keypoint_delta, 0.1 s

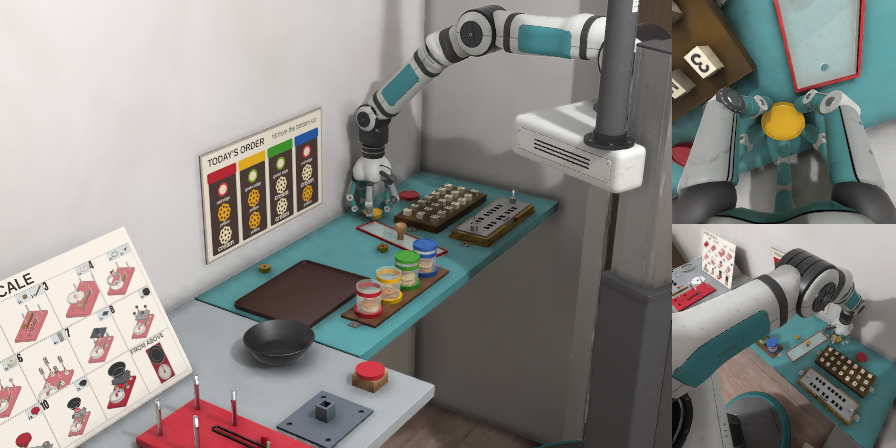R 87 954 2305, 0 100 0, -88 0 47, 50, tips 0 -35 146, 32 -10 146, 19 25 147, -19 26 146, -32 -10 146. Base. Camera 971, 0 40 92, 100 1 0

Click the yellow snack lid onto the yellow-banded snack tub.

R500497500488499507514499493t500503500i496502498m496494498r503495498l506502498 B500500500
